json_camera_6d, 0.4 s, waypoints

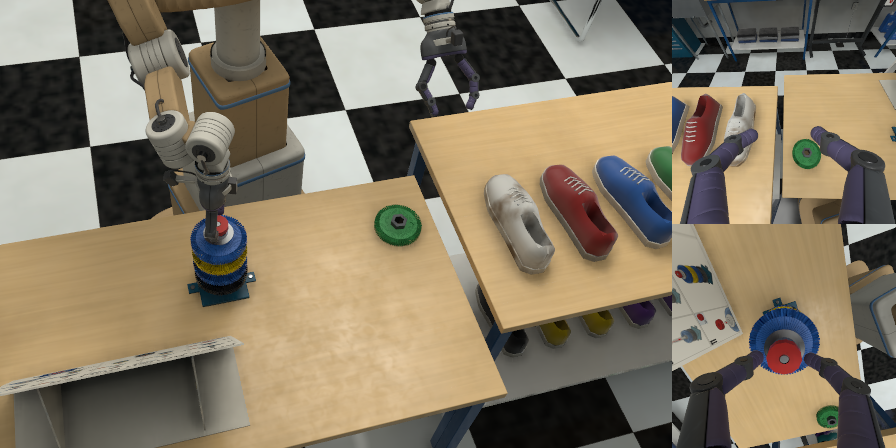R -225 -3 1409, -8 58 81, 8 -81 59, 47, tips 0 -32 146, 0 31 147. L 230 -236 1476, 17 97 15, -95 21 -24, 61, tips 0 39 146, 0 -38 147. Base. Camera 1381, 9 -58 -81
{"right": {"position": [-0.225, -0.003, 1.409], "rotation": [-0.994, -0.111, -0.022, 0.077, -0.806, 0.587], "gripper": 0.047, "thumb": [0.000, -0.032, 0.146], "index": [0.000, 0.031, 0.147]}, "left": {"position": [0.230, -0.236, 1.476], "rotation": [0.264, 0.104, -0.959, -0.949, 0.208, -0.239], "gripper": 0.061, "thumb": [0.000, 0.039, 0.146], "index": [0.000, -0.038, 0.147]}, "base": [0.000, 0.000, 0.000]}

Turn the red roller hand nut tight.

{"right": {"position": [-0.225, -0.003, 1.409], "rotation": [-0.820, 0.418, -0.391, -0.565, -0.696, 0.443], "gripper": 0.047, "thumb": [0.000, -0.032, 0.146], "index": [0.000, 0.031, 0.147]}, "left": {"position": [0.230, -0.236, 1.476], "rotation": [0.264, 0.104, -0.959, -0.949, 0.208, -0.239], "gripper": 0.062, "thumb": [0.000, 0.040, 0.146], "index": [0.000, -0.039, 0.147]}, "base": [0.000, 0.000, 0.000]}
